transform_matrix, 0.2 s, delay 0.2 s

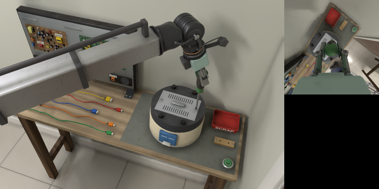R 709 -641 316, 23 -26 -94, -77 -64 -1, 32. Base. Camera -15 -709 986, 63 25 -73, 37 -93 0
matrix: 0.596 -0.770 0.228 0.709 -0.724 -0.638 -0.262 -0.641 0.347 -0.009 -0.938 0.316; gripper: 0.032
base: 0.000 0.000 0.000

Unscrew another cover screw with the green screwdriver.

matrix: 0.924 0.174 0.340 0.709 0.161 -0.985 0.066 -0.644 0.346 -0.007 -0.938 0.314; gripper: 0.000
